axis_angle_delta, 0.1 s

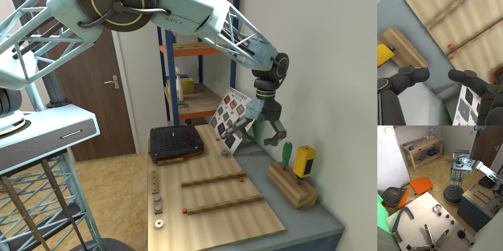R 591 616 216, -2 -1 -100, -98 -22 3, 32, tips 0 -31 157, 30 125 157, 0 25 160, -30 124 157. Base. Camera 798 -8 588, -60 68 -43, 77 64 -5

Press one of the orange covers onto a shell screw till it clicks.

position: -1.3 -0.4 -1.5; rotation: -0.02 0.08 1.00 6.5; gripper: 2.8; thumb: 0.0 0.4 0.1; index: 0.0 0.0 0.0; middle: 0.0 0.0 0.0; ring: 0.0 0.0 0.0
base: 0.0 0.0 0.0
